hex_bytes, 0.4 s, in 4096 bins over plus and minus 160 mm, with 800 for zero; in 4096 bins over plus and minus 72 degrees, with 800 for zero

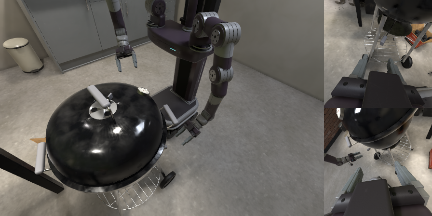R -187 513 774, 22 61 -76, -95 32 -2, 94. L 149 798 452, -70 58 -43, -53 -1 85, 58. Camera 1240, 3 75 66, 100 -4 0

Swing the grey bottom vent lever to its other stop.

8018048048008008000009808B6B2F800800800633
